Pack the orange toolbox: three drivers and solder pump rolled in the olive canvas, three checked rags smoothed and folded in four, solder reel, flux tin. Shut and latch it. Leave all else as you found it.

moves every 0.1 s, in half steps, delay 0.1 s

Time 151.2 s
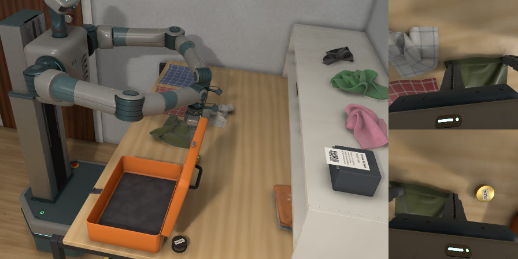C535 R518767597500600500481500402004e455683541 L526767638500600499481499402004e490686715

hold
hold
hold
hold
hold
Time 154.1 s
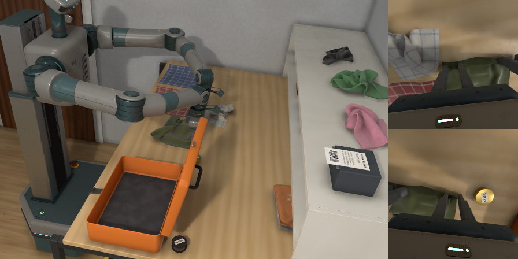C535 R520768596500600500481500402033e456684542 L528768638499600500481500402032e490687713

R497476499 L500476504
R495470496 L501468511502502499500
R488460491 L498458522
R482450487 L496450531
R474440482 L494440540500500500500
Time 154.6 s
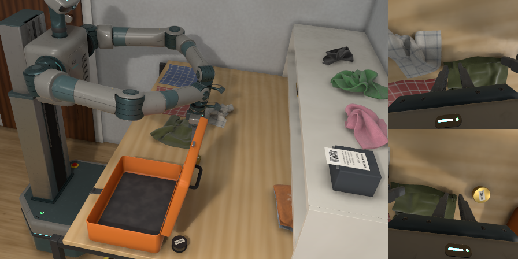C535 R520762595500600500481500402033e454680540 L528762640500600501480501402032e489683716

R469436480500502500500 L492438545e492462540
R466434480 L489436547e492464540
R461438478500504500500 L488438550500502500500e490464544
R451446476500508500500 L479444554501508502500
R439456476500514500500 L470454562501516502500
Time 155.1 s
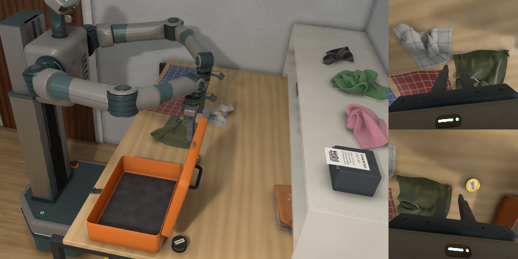C535 R512748590501600500478500402033e449673532 L526748651500600501479500402032e487675726

R424466473501522502500e460474451 L458464570501524502500
R411476473501530502500e452476444 L448474576500530500500
R401482472501534502500 L443480580500534500500
R396486472501536502500 L440484582500536500500
R397486469501538502500 L440486582501536502500
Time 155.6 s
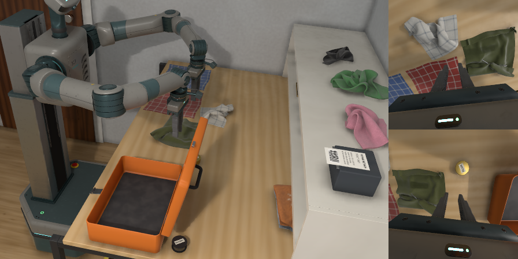C535 R495743584501600500461501408033e437667519 L517742665500600500461501408032e482672745

R398486471501538502500 L439488581501536502500
R403488472499536503500 L443488576501534502500
R414488476499532503500e450490459 L448488569501532502500
R433492481499524503500e462488471 L459490551501524502500
R454494486501516502500e474494482 L472492536501516502500
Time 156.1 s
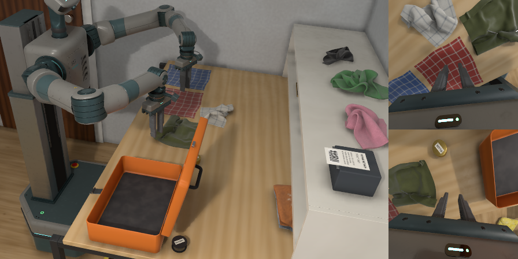C535 R475740578501600500438501422033e425665508 L505740682500600500438501421032e474673762

R474498494 L484496517501508502500
R489498497
hold
hold
L498500496500504500500
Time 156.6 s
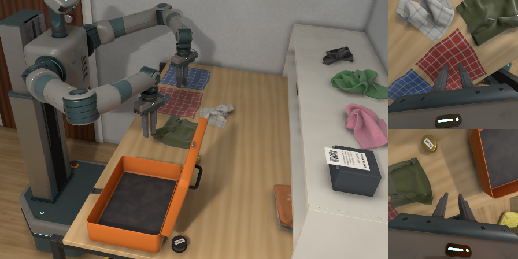C535 R471740577500600500434500425033e423665507 L503739685500600501434500425032e473673764

L497502490500510500500
L496508480500520500500
L495512469500528500500
L494518460500536500500
L496520454500540500500e522504461
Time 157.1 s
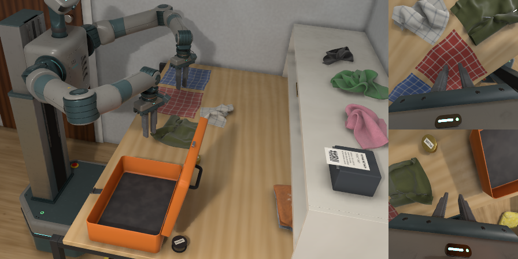C535 R471740577500600500434500425033e423665507 L502741681500600501425500433032e475674760

L495520453498542501500e522508461
L495518453498542501500
L494520455500542500500
L495520453499544498500
L495522453499544498500
